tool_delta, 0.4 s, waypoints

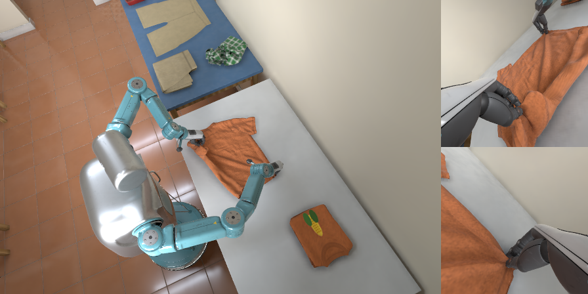R 122 1301 511, 0 100 0, 86 0 52, 0, tips 14 40 125, 22 49 125, 7 52 126. L -271 1237 669, -3 100 -1, -91 -3 -42, 0, tips 19 -46 121, 22 -60 126, 5 -52 123. Base. Camera 2118, -11 88 46, 99 12 0

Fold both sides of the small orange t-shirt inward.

R500500500t507540478i495473485m498486492 L500497497500500500500t502473484i497527487m500507497 B500500500
